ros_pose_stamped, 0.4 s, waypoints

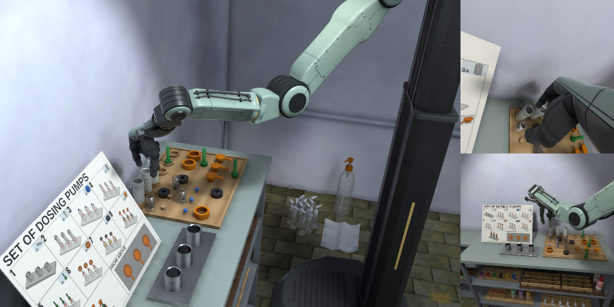R 670 347 168, -1 0 -100, 78 -62 -1, 33, tips 20 20 148, 20 92 150, 8 52 90, -14 48 80. Camera 267 1446 883, 13 -86 -50, -98 -17 4
pose: {position: {x: 0.6696, y: 0.3470, z: 0.1685}, orientation: {x: -0.901, y: -0.434, z: 0.005, w: 0.003}}
gripper: {position: 0.0331}
thumb: {thumb_x: 0.0199, thumb_y: 0.0198, thumb_z: 0.1485}
index: {index_x: 0.0197, index_y: 0.0917, index_z: 0.1499}
middle: {middle_x: 0.0079, middle_y: 0.0522, middle_z: 0.0895}
ring: {ring_x: -0.0137, ring_y: 0.0484, ring_z: 0.0796}

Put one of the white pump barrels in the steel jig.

pose: {position: {x: 0.7086, y: 0.3129, z: 0.1198}, orientation: {x: -0.920, y: -0.393, z: 0.001, w: 0.000}}
gripper: {position: 0.0328}
thumb: {thumb_x: 0.0199, thumb_y: 0.0194, thumb_z: 0.1486}
index: {index_x: 0.0189, index_y: 0.0924, index_z: 0.1501}
middle: {middle_x: 0.0078, middle_y: 0.0526, middle_z: 0.0894}
ring: {ring_x: -0.0137, ring_y: 0.0487, ring_z: 0.0797}
